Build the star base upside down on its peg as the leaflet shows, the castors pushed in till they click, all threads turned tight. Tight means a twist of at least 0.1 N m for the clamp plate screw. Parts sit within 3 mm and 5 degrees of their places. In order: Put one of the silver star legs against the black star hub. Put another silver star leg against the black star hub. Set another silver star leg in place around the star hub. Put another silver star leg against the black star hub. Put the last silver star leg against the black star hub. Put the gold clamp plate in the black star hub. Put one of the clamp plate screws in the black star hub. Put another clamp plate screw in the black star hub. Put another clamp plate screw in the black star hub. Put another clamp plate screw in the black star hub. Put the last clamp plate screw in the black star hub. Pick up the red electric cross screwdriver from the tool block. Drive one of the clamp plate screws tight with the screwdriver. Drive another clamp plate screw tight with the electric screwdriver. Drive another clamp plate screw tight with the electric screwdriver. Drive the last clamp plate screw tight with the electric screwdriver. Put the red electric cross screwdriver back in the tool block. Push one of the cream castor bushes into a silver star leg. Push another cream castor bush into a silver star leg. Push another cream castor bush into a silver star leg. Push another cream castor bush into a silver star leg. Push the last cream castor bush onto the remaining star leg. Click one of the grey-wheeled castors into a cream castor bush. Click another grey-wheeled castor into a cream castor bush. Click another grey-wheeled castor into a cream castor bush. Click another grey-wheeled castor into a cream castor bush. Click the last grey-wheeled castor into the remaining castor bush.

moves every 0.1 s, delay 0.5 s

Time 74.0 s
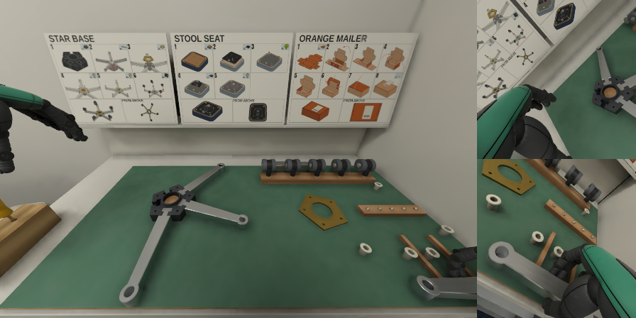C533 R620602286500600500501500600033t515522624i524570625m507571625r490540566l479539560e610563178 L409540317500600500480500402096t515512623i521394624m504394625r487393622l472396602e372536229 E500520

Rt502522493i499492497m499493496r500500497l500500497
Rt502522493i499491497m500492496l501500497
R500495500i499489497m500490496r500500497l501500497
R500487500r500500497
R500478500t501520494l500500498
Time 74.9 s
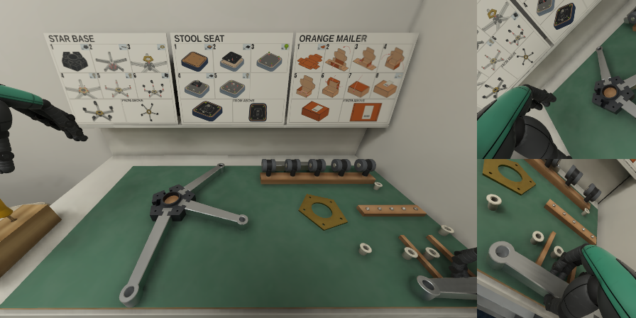C533 R620601285500600500501500600024t515527624i524566625m506567625r491540563l479539557e610563178 L409540317500600500480500402096t515512623i521394624m504394625r487393622l472396602e372536229 E500520

hold
Rr500501499l500501499
B500501503
B500505512
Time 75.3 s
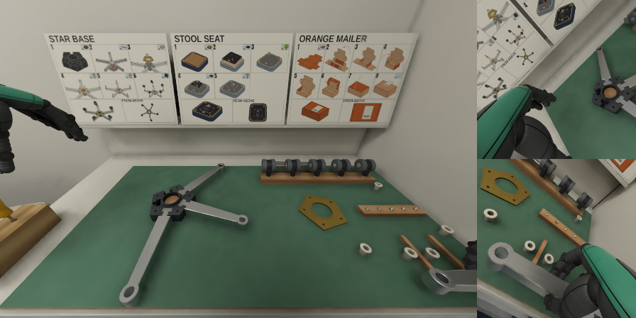C533 R620591285500600500501500600024t515527624i524566625m507567625r491540559l479539554e612562180 L409540317500600500480500402096t515512623i521394624m504394625r487393622l472396602e372536229 E500520

Rr500501499l500501499 B499511524
R498497500500500499500 B498517537
R497497500 B498522549
B497527559
B496530566
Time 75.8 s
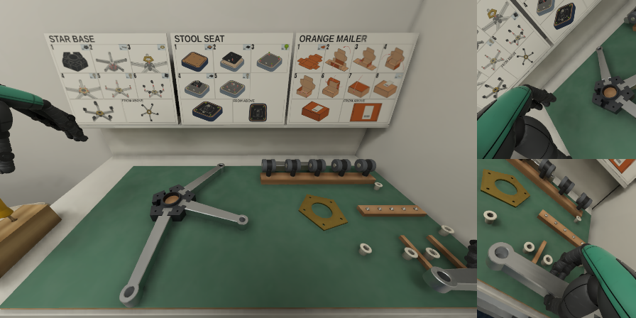C533 R620591285499600500501500600024t515527624i524566625m507567625r490541557l478541552e612562180 L409540317500600500480500402096t515512623i521394624m504394625r487393622l472396602e371536229 E500520

B496532572
B496533576
B496534576
B496534574
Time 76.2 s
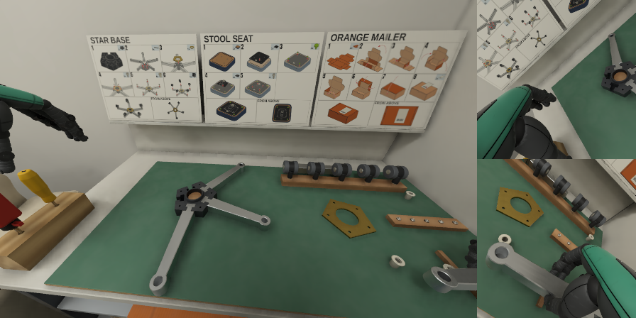C533 R620591285500600500501500600024t515527624i524566625m507567625r490542556l478542551e611562180 L409540317500600500480500402096t515512623i521394624m504394625r487393622l472396602e371536229 E500520

B496532570
B496529564
B497525555
B498520545
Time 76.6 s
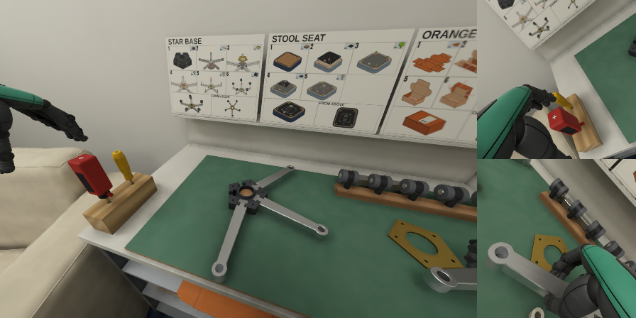C533 R620591286500600500501500600024t515527624i524566625m507567625r490542556l478542551e612562180 L409540317500600500480500402096t515512623i521394624m504394625r487393622l472396602e372536229 E500520

B499514533
B499509520
hold
hold
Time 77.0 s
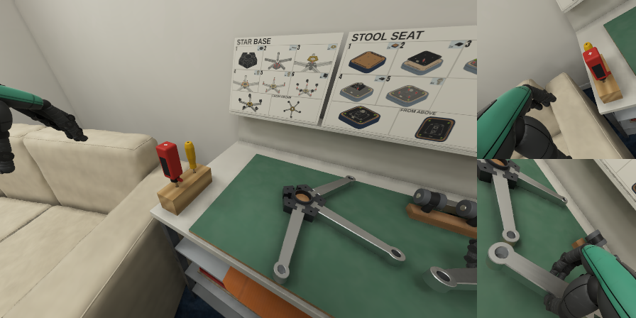C533 R620590286500600500501500600024t515527624i524566625m507567625r490542556l478542551e612562180 L409540317501600500480500402096t515512623i521394624m504394625r487393622l472396602e372536228 E500520

hold
R500499500
hold
hold
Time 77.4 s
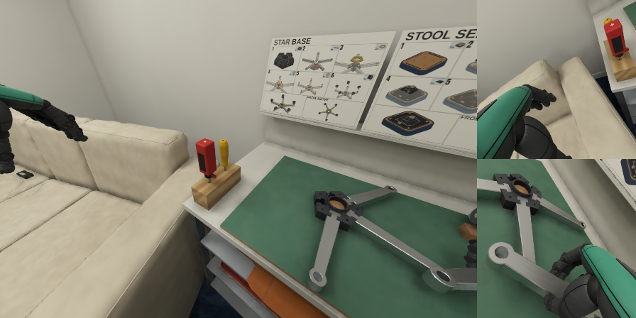C533 R620590286500600500501500600024t515527624i524566625m507567625r490542556l478542551e612562180 L409540317501600500480500402096t515512623i521394624m504394625r487393622l472396602e372536228 E500520

hold
hold
R495494510500505500500
R490490521500511500500
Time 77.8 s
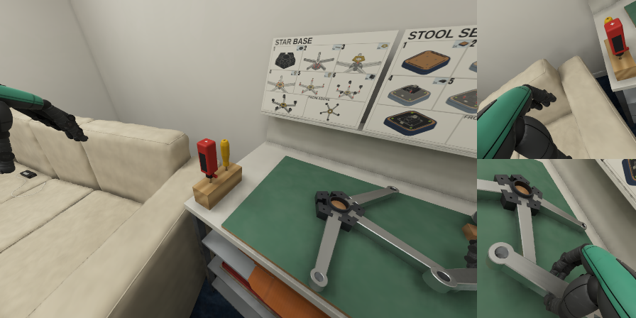C533 R620591285500600500501500600024t515527624i524566625m507567625r490542556l478542551e612562180 L409540317500600500480500402096t515512623i521394624m504394625r487393622l472396602e371536229 E500520

R485491529500515499500
R483496534500517499500e522487533
R482499536501518500500e521487541
R482499536501519500500e520483545
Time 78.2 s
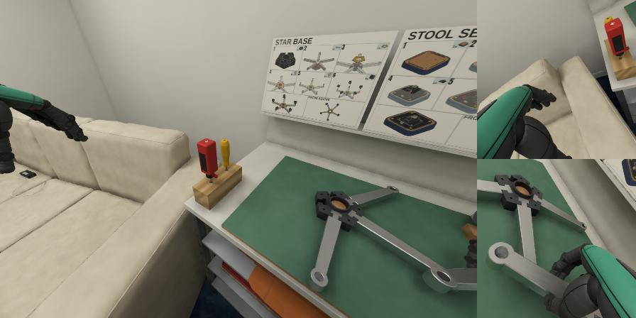C533 R620590285500600500501500600024t515527624i524566625m507567625r490542556l478542551e612562180 L409540317500600500480500402096t515512623i521394624m504394625r487393622l472396602e372536229 E500520

R483498536501520499500e518479549
R482500536500519499500e515477554
R482498537501519500500e509475557
R482500536501519500500
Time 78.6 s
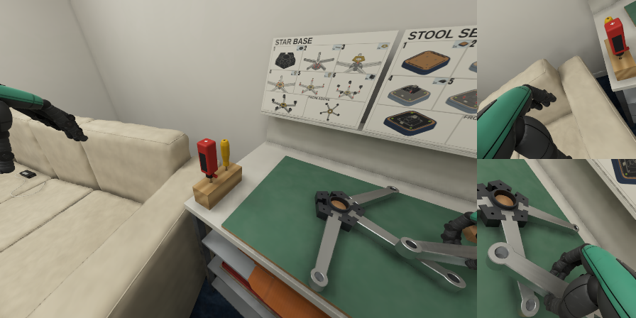C533 R614587297500600500521500598024t515527624i524566625m507567625r490542556l478542551e620556191 L409540317500600500480500402096t515512623i521394624m504394625r487393622l472396602e372536229 E500520

R482498537501519499500
R482499536500519499500
R482499536500519500500
R483498536501519500500e480479555
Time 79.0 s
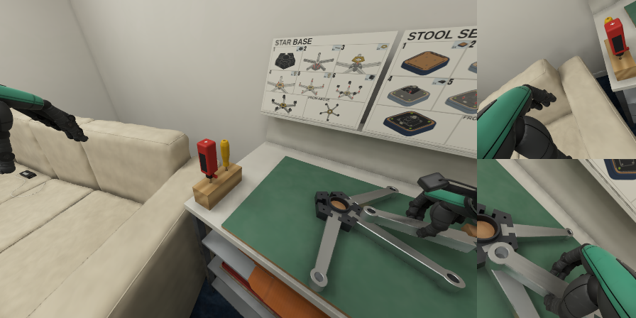C533 R606588313501600500548500588024t515527624i524566625m507567625r490542556l478542551e627548212 L409540317500600500480500402096t515512623i521394624m504394625r487393622l472396602e372536229 E500520

R483498536501519500500
R482498536501519499500
R482499536500518499500
R482499536501518500500
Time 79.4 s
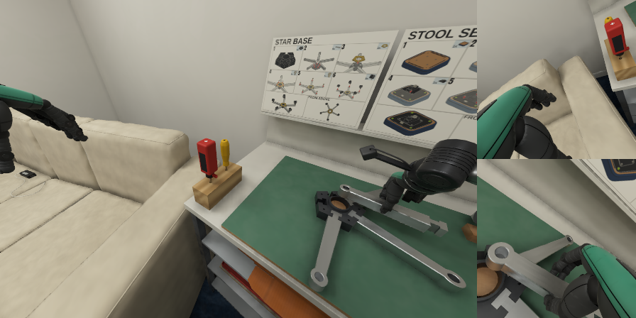C533 R598588329501600500571499571024t515527624i524566625m507567625r490542556l478542551e626538238 L409540317500600500480500402096t515512623i521394624m504394625r487393622l472396602e372536229 E500520

R482499536501519500500e459496542
R482499536501519499500
R482499536501518499500
R483501534501518499500
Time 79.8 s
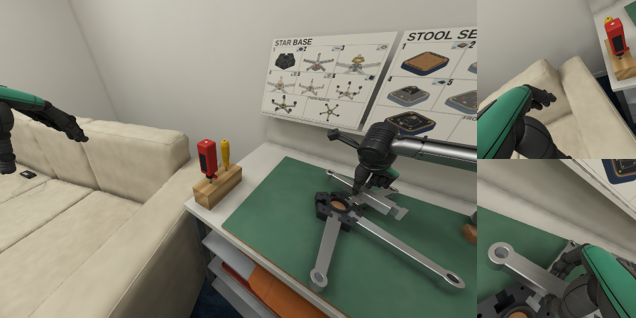C533 R591588345501600500588499548024t515527624i524566625m507567625r490542556l478542551e616531261 L409540317500600500480500402096t515512623i521394624m504394625r487393622l472396602e372536229 E500520

R487508528501515500500
R491513520501510500500
R496509510501505499500t503520494r500501499
hold
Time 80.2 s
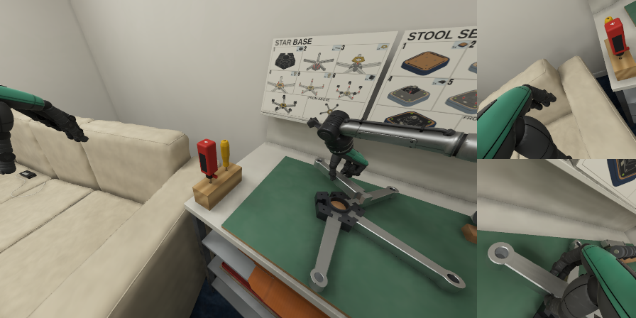C533 R583588360501600500598499521024t515527624i524566625m507567625r490542556l478542551e598530280 L409540317500600500480500402096t515512623i521394624m504394625r487393622l472396602e372536229 E500520

hold
hold
R500499500
hold
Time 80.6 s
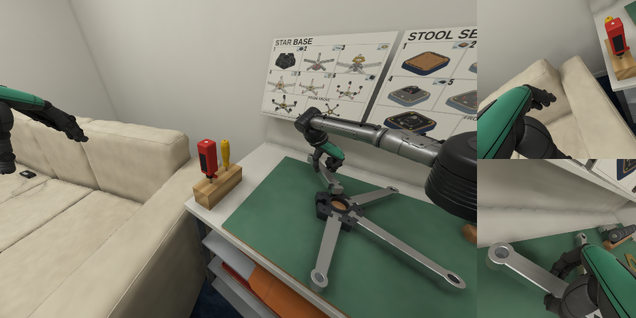C533 R577592372501600500600499499024t515527624i524566625m507567625r490542556l478542551e577536291 L409540317500600500480500402096t515512623i521394624m504394625r487393622l472396602e372536228 E500520

R501500500500499501500
R503501499501498502500
R503503499502498501500
R502504499
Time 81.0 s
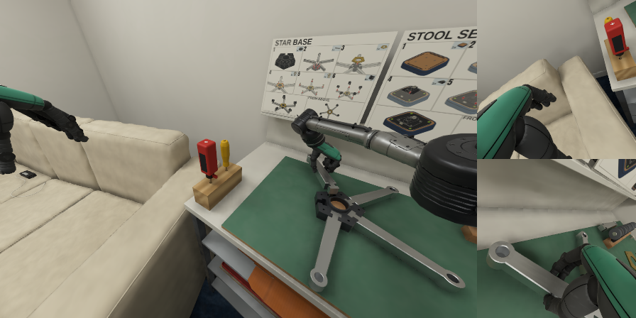C533 R576593373502600501600498498024t516527624i524566625m507566625r490543556l478542551e575536292 L409540317500600500480500402096t515512623i521394624m504394625r487393622l472396602e372536229 E500520

R500506499
R500506500
R500507500
R500508499
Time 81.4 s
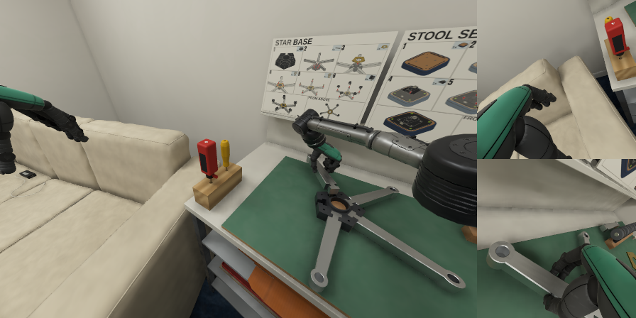C533 R577593373501600501600499499024t516527624i524566625m507566625r490543556l478542551e576536291 L409540317500600500480500402096t515512623i521394624m504394625r487393622l472396602e372536229 E500520

R500510499
R500511500
R499509500
hold
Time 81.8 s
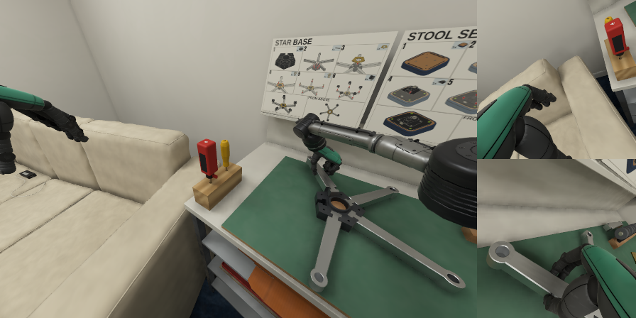C533 R577596373501600502600499500024t516527624i524566625m507566625r490543556l478542551e578538291 L409540317500600500480500402096t515512623i521394624m504394625r487393622l472396602e372536229 E500520

hold
R500501500t501515496i499491497m499492497
Rt500505499i500497499m500497499
Rt500499500i500501500m500501500
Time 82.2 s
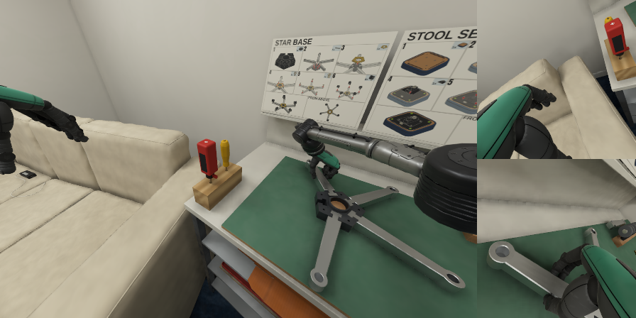C533 R577601373501600502600499500024t516527624i524566625m507566625r490543556l478542551e577540291 L409540317500600500480500402096t515512623i521394624m504394625r487393622l472396602e372536229 E500520

Rt500499500i500501500m500501500
Rt500498500i500502500m500502500
Rt500498500i500502500m500502500
Rt500494500i500507500m500506500r500499501l500499501
Rt500493500i500508500m500507500r500499502l500500503
Rr500499505l500499504
Rr500499504l501497504
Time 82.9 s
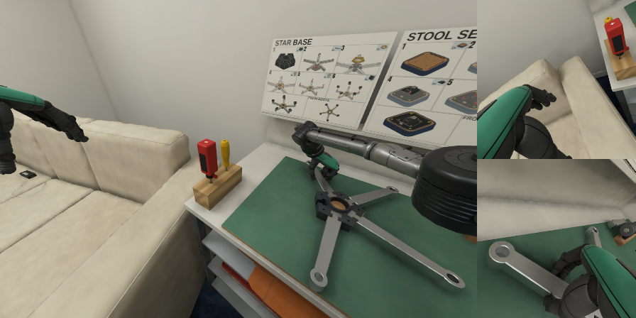C533 R577602374501600502600499500028t515525624i524567625m506568625r490543556l478542551e577541291 L409540317500600500480500402096t515512623i521394624m504394625r487393622l472396602e372536229 E500520

R500498500r500499507l501498505
R500491500
R500483500r500499505e502489499
R500477499r500500502l500500502e502486499
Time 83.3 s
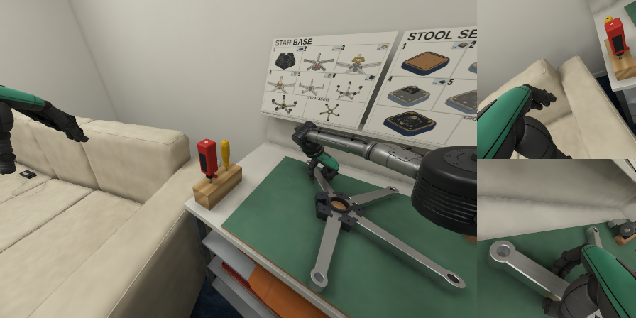C533 R577602374501600502600499500038t515520624i524573625m506573625r490542557l478541552e577541291 L409540317500600500480500402096t515512623i521394624m504394625r487393622l472396602e372536229 E500520

R500476499e501488500
R500484500
R501495500
hold
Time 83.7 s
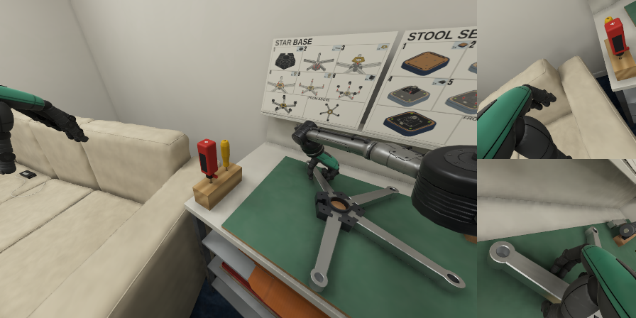C533 R577601374501600502600499500044t515517624i524576625m506576625r490541564l479539558e577540291 L409540317500600500480500402096t515512623i521394624m504394625r487393622l472396602e372536229 E500520

hold
hold
hold
R499500500
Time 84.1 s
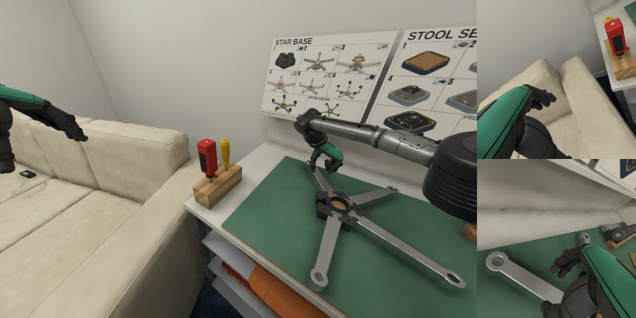C533 R577592373501600502600499500044t515517624i524576625m506576625r490540566l478539560e578535291 L409540317500600500480500402096t515512623i521394624m504394625r487393622l472396602e372536229 E500520

R498500500
hold
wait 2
Rt504502501i500504500m500501500
Rt528515499i501520499m500513503r500499507l501500501
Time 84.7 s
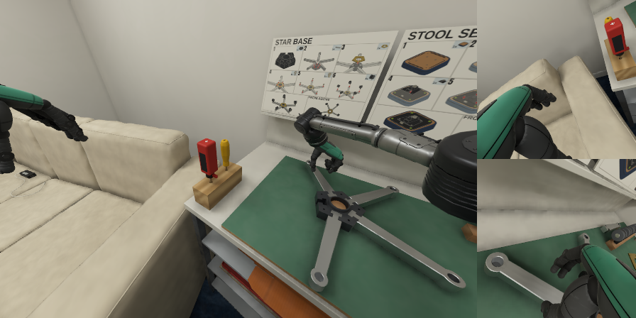C533 R577592373501600502600499500044t515517624i524576625m506576625r490540566l478539560e577535291 L409540317500600500480500402096t515512623i521394624m504394625r487393622l472396602e372536229 E500520

Rt548537487i502542491m500539501r498507532l500500514
Rt549557469i502555478m499561488r494547553l492523541
Rt523566456i502546474m498560476r491592534l481563537
Rt494556459i500522484m498538477r492592504l480581510
Rt484533476i500509492m499517486r499558482l485559490
